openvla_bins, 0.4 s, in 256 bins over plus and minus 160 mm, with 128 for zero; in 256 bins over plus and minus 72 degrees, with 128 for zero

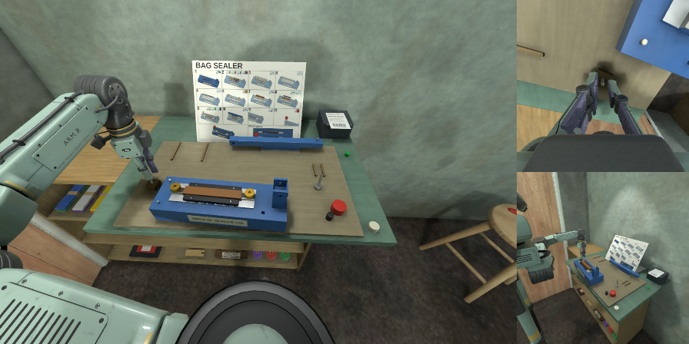R -333 -1 606, 0 69 73, 23 70 -67, 16. Base. Camera 519, 0 -69 -73

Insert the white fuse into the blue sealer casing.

128 135 135 128 127 129 34 128 128 128
